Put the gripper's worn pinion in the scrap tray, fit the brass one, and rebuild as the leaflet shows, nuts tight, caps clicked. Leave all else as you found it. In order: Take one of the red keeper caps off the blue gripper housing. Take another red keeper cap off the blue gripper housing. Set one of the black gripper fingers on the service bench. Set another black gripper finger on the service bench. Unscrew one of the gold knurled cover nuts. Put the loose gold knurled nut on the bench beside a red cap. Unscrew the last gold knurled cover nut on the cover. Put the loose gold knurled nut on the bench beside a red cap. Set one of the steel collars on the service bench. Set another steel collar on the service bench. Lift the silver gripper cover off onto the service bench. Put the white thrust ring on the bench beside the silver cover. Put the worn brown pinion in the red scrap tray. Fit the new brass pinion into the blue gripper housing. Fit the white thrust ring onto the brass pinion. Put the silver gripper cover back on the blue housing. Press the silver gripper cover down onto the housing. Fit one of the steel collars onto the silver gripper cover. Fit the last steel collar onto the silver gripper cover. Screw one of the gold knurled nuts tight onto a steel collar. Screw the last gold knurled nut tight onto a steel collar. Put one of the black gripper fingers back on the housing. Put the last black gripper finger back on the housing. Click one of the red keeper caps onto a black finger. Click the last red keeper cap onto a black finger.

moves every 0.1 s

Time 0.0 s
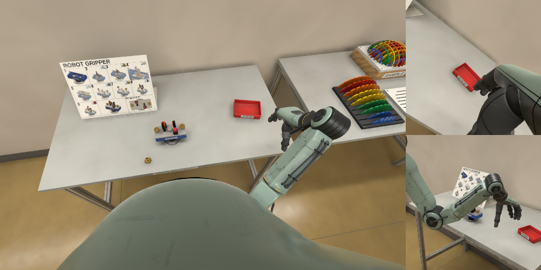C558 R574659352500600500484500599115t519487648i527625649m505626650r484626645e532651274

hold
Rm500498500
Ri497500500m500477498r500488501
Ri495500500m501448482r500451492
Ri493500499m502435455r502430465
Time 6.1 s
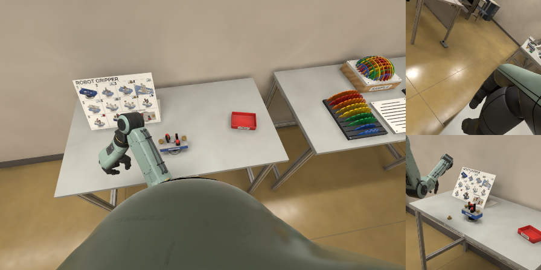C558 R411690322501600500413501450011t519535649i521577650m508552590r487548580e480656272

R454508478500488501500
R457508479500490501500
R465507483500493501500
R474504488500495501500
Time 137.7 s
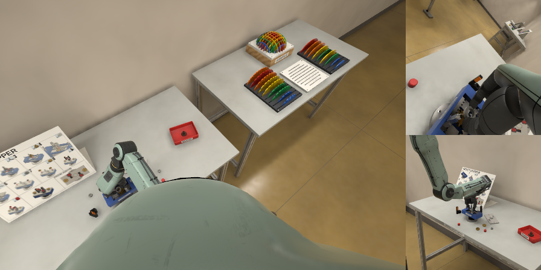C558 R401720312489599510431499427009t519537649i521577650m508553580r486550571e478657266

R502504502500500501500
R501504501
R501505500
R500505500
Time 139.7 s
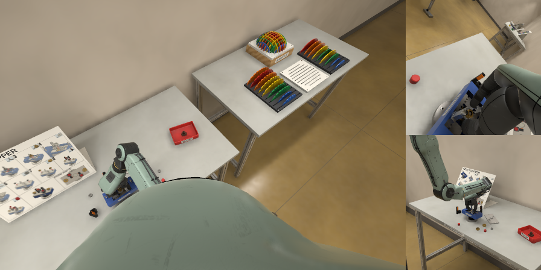C558 R401722313488599510431499427015t519533649i520582650m508553580r486550571e479657266

R500469503500501500500i500499500m500501504r500499505
R500470517499505500500m500501505r500499506
R501476532498510499500m499501504r500499505
R502486541496514498500r500499503
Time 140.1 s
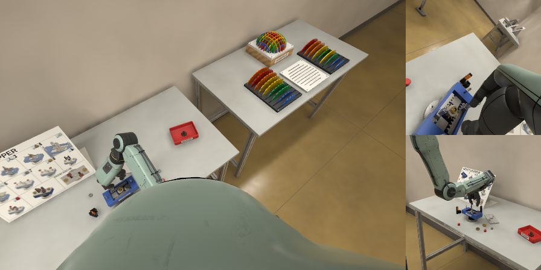C558 R401710320489599510426498433016t519532649i520581650m508553585r487549577e478656270

R502495545496517498500m500500503r500499502
R501499543496518498500
R501500540497517499500m500500502r500500501
R502504538497517499500m500499502
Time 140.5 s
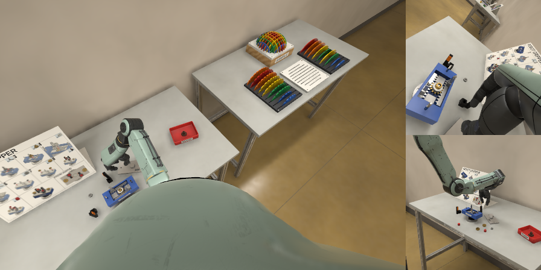C558 R402709339494600505411497455016t519532649i520581650m508553588r487548579e475651281

R502511537497518498500
R501523532497517498500
R501533525498516499500
R500533514499512500500
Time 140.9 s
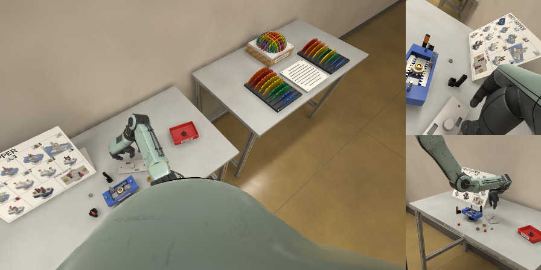C558 R403719352497600500402497479016t519532649i520581650m508552590r487548580e473647289

R500526505500508500500
R500515500
R500505499501501500500
hold
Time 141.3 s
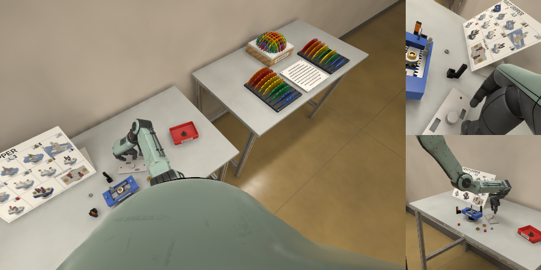C558 R402726354498600499401497486016t519532649i520581650m508552590r487548580e472646291

hold
R500507494
R501514489
R502520489
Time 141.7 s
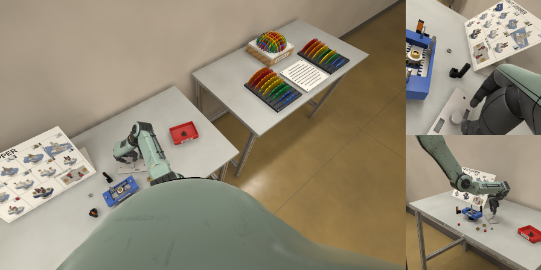C558 R403729352498600499401498486016t519532649i520581650m508552590r487548580e473647289

R501522492
R500518496
R500512499
hold
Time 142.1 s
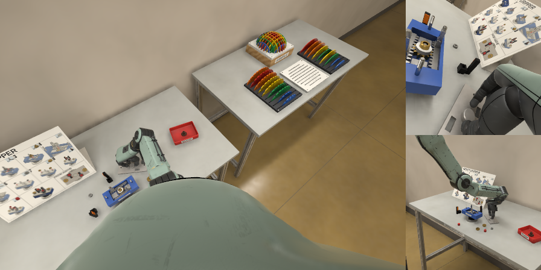C558 R403737349498600499401497486016t519532649i520581650m508552590r487548580e472646290

R500501500
hold
hold
Rt500504500i500495500
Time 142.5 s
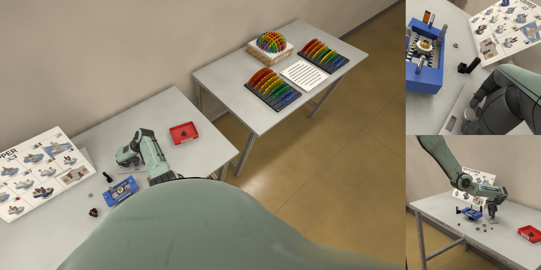C558 R403737350497600500401497486016t519532649i520581650m508552590r487548580e472646290

Rt500505500i500494500
Ri501493500
Rt500499500i501493500
Rt501504499i501494499
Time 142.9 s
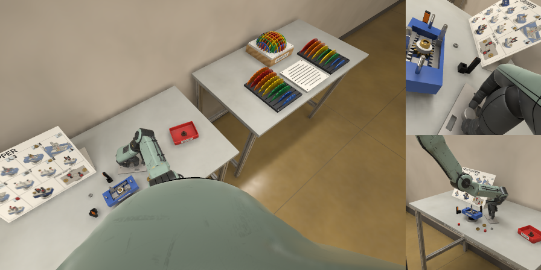C558 R403737350497600500401497486011t519533649i521575651m508552590r487548580e472646290

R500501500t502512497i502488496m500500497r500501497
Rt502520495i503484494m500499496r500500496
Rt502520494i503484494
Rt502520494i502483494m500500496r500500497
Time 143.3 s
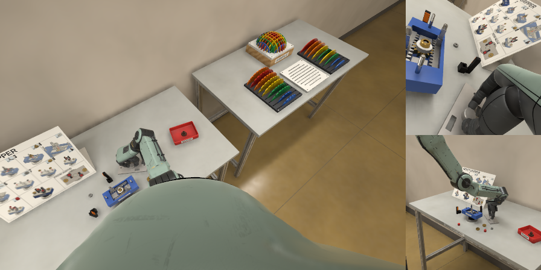C558 R403737350498600500401498486008t519535649i522574650m508551586r487548576e472646290

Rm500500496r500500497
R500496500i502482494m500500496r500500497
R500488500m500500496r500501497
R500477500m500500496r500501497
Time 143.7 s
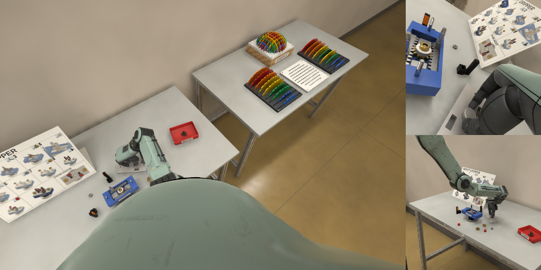C558 R403734349498600500401498486009t519535648i521574650m508552581r487549572e473647289

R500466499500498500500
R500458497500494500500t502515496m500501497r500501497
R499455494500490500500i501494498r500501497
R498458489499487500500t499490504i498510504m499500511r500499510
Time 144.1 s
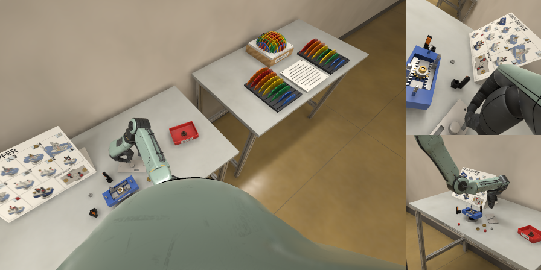C558 R403715348497600501403497476000t520548646i523562647m508553577r486550569e474649285

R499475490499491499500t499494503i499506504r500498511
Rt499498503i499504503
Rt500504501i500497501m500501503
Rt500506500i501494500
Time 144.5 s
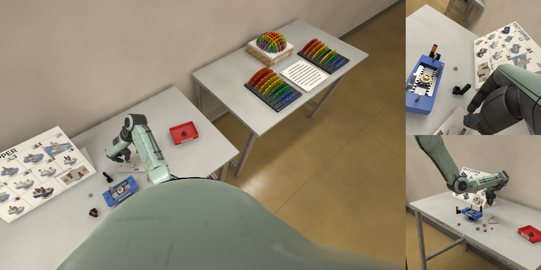C558 R403711346498600500404498471000t519545649i522567651m508552589r487548580e474649285

R500498502500500500500t500498500i500503500
R500492508500501500500t500493500i499507499
R500492515500503500500t500489500i498512499
R500506519500508500500t500489500i498512500
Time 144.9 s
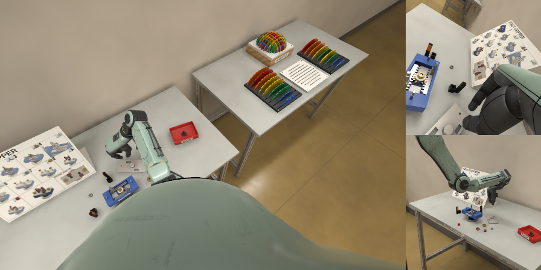C558 R403709349498600500404498473004t519540649i521572650m508553589r486548580e473648288

R500521518500513500500i499509500
R500531512500514500500
R500532506500513500500
R500527501501510500500
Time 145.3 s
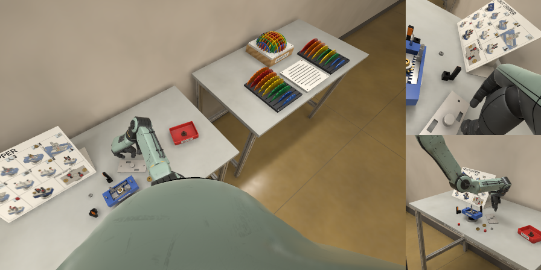C558 R403722355498600499400498494015t519532649i520580650m508553590r486548580e473647289

R500519500501506501500
R501510499
R501503500501501500500
hold
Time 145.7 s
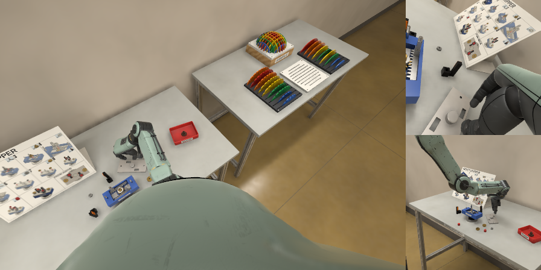C558 R403726355498600500400498498015t519532649i520581650m508553590r486548580e474648287

hold
R500506494
R500514489
R500520489
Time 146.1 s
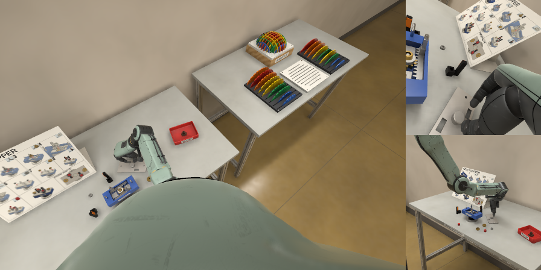C558 R403730352498600500400498497015t519532649i520581650m508553590r486548580e474649286

R500522492
R500518496
R499511499
R500505500
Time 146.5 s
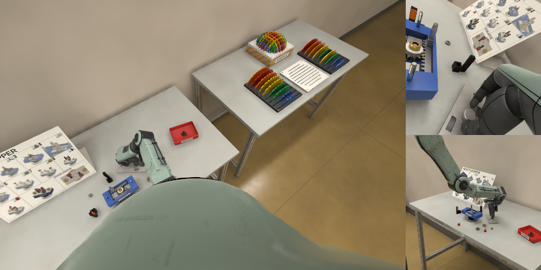C558 R403737350498600500400498497015t519532649i520581650m508553590r486548580e473649286

hold
hold
hold
Rt500504500i500498500
Rt500507500i500495500
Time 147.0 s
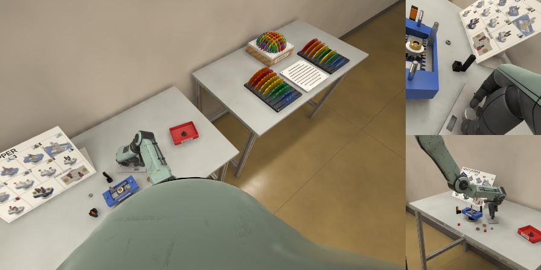C558 R403737350498600500400498498014t519533649i520580650m508553589r486548580e473649286

Rt500507500
Rt500501499i500495500
Rt501505498i501496499
Rt501512497i502489497m500500497r500500497
Rt502519495i503484495m500500496r500500496
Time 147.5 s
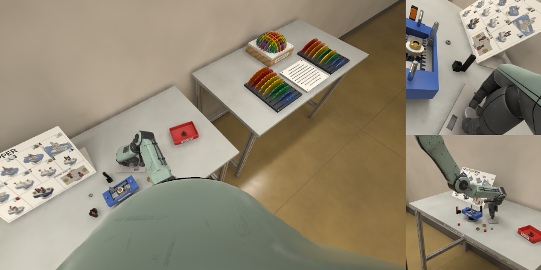C558 R403737350498600500400498497009t519536649i521576650m508553588r486548578e473649286

Rt501517496i502486496
Rt501510497i501491497m500500496r500500496
Rt500508498i500493498m500500496
R499499500t501508498m500500496r500500497
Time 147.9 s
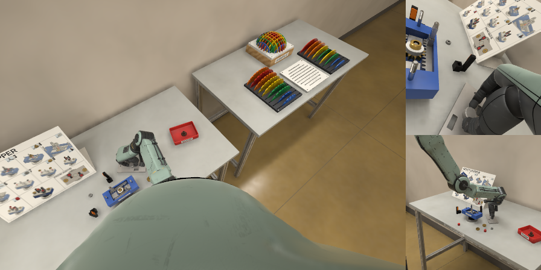C558 R403737350498600500400498498009t519537649i521577650m508553583r487548574e473649286

R499491501m500500496r500501497
R500482501i501492498m500500496r500501497
R500469500500498500500r500501497
R500458497500494500500t501509498m500500497r500501497
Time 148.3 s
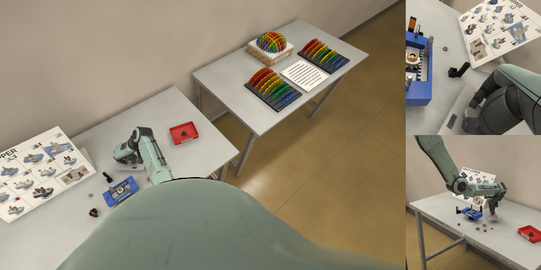C558 R403727350498600500400498495009t520537649i521577650m508553579r486549570e475650284

R500452494500489500500t501511497i502489497m500501497
R500452490499485500500t501513497i502488497r500501498
R499458484499483500500t501514496i502486496r500502499
R498465477499482500500t501516495i502484495
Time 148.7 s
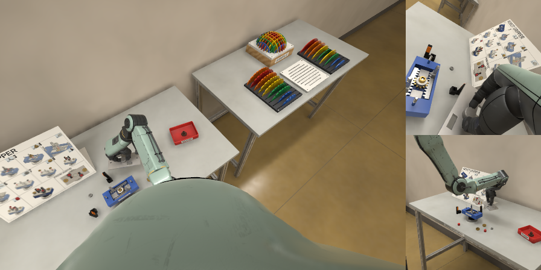C558 R402708344497600500404497473009t520537649i521577650m508554576r486551568e475651283

R497476468499482500500t502518494i503482494
R497486461499482499500t501517495
R497495455499481499500
R496499453499482500500
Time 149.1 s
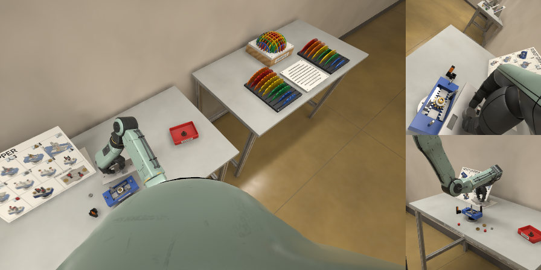C558 R401702327498600500415498448008t520538649i521576650m508554576r486552568e474653278

R497505454499486500500
R497509459499491500500
R498512474499495500500
R500513490
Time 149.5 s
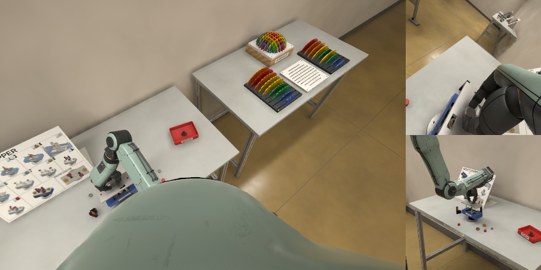C558 R400707313498600500422498438008t519538649i521576650m508554576r486552568e476656270

R500509499
R500503501
R500499501499500500500
hold
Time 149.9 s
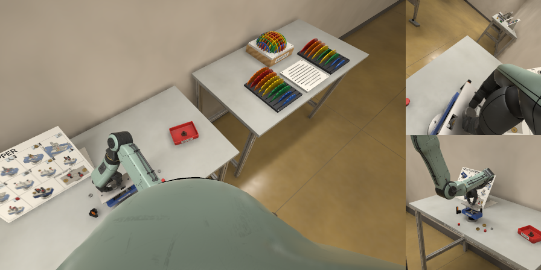C558 R401709312498600498422497438008t519538649i521576650m508554576r486552568e476656269

hold
hold
R501500500502500499500
R502502500504501499500
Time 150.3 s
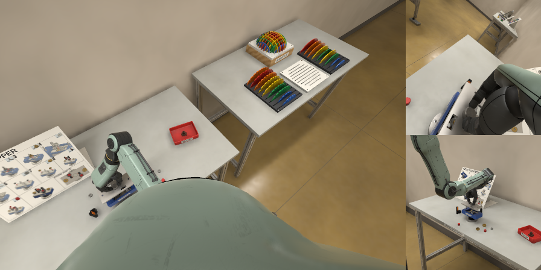C558 R401709313499600500422499438009t519538649i521576650m508554576r486552568e476656269

R501503500503501499500
R500504499
R500504500
R500504500t502518495i502483495
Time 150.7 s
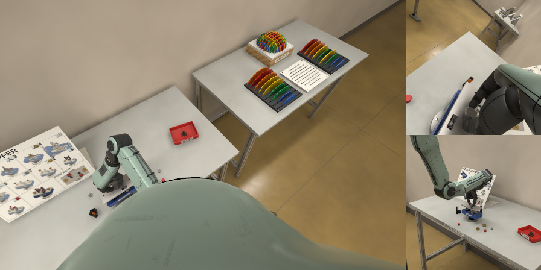C558 R401711313500600502421501438009t519538649i521576650m508554576r486552568e477656268

R500504500
R500505500
R501505500
R500504500
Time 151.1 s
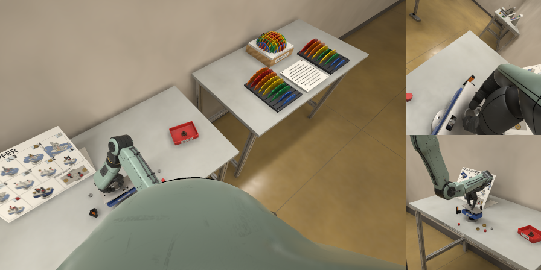C558 R401713313500600502421501438000t520547647i522569648m508554576r486552568e477656268

R500504500
R500507500t500507498i501493498
R500500501t499498501i500499500m500500501r500499501
R501499501t499494502i499503501m500499503r500499503
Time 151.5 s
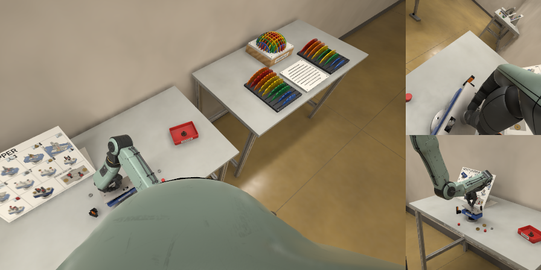C558 R401713313499600502421501438000t520550646i522567648m508554576r486551568e476656269

Rt500496502i500501501m500499505r500498504
Rt500498501m500499505r500499504
R500500499t500501500i500498500m500500504r500499503
Rt500503499i500496499
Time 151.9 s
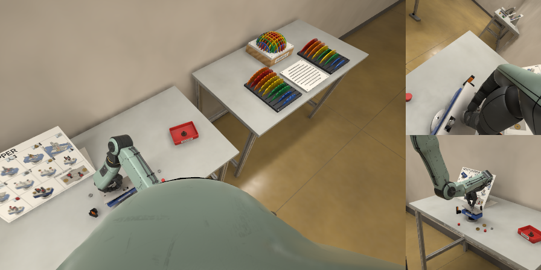C558 R401713313500600502421501438000t520547647i522568649m508552582r487550573e476656268

R500501500t500504499i500496499m500501500
Rt500505499i501495499m500500499r500500499
Ri501494498
R500500498504500499500t500506498i501493498m500500498r500501498
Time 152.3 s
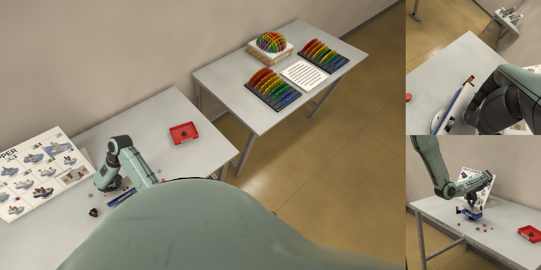C558 R401713313500600503421502438000t520550647i522567649m508553581r487550572e477656268

R500500496507500497500
R500502497505500497500t500505498i501492497m500501498r500501498
R500504499502500499500t501506498i502491497m500500498
R501506500t499493503i499506502m500499509r500498508
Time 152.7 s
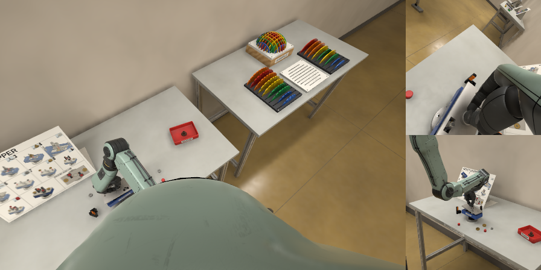C558 R400713312502600510421508439000t520551646i522566648m508553579r486551570e477657266

R501506501t499497503i499506502m500499511r500497509
R500500501t499498502r500498508
Rt499499502
Rt500502499i501494498m499500500
